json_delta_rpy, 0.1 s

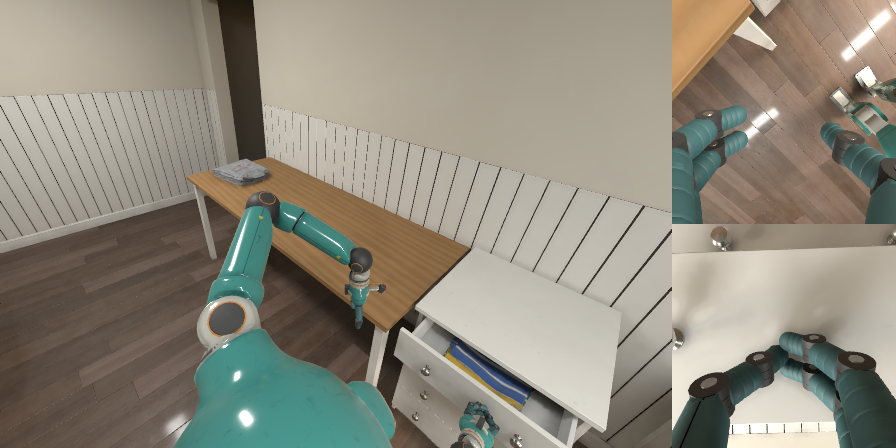R 563 -193 734, 92 0 -40, -1 100 -2, 0, tips 0 -5 145, 12 5 146, -12 3 144. L 415 225 941, 8 -1 -100, -70 -71 -5, 59, tips 0 39 145, 12 -38 147, -12 -38 147. Base. Camera -102 -140 1666, 62 58 -52, 70 -71 5

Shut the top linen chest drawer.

{"right": {"position": {"x": 7.5, "y": -0.2, "z": 0.0}}}
